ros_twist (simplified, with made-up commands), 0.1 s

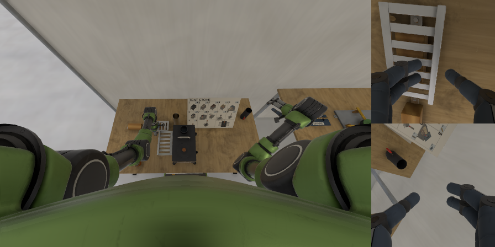R 485 -514 443, 74 14 -66, 46 61 65, 40, tips 0 -29 146, 12 28 147, -12 28 146. L 477 243 82, 13 0 -99, -99 -2 -13, 35, tips 0 27 145, 12 -25 147, -12 -25 146. Base. Head 0 66. Camera 93 -1 1070, 41 0 -91, 0 -100 0

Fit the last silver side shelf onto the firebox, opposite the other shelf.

right_twist: {linear: {x: 0.000, y: 0.000, z: 0.000}, angular: {x: 0.00, y: 0.00, z: 0.00}}
right_gripper: {position: 0.040}
right_thumb: {thumb_x: 0.000, thumb_y: 0.000, thumb_z: 0.000}
right_index: {index_x: 0.000, index_y: 0.000, index_z: 0.000}
right_middle: {middle_x: 0.000, middle_y: 0.000, middle_z: 0.000}
left_twist: {linear: {x: 0.002, y: 0.002, z: -0.066}, angular: {x: 0.00, y: 0.05, z: 0.00}}
left_gripper: {position: 0.029}
left_thumb: {thumb_x: 0.000, thumb_y: 0.000, thumb_z: 0.000}
left_index: {index_x: 0.000, index_y: 0.000, index_z: 0.000}
left_middle: {middle_x: 0.000, middle_y: 0.000, middle_z: 0.000}
cmd_vel: {linear: {x: 0.000, y: 0.000}, angular: {z: 0.00}}
head: {pan: 0.00, tilt: 0.00}
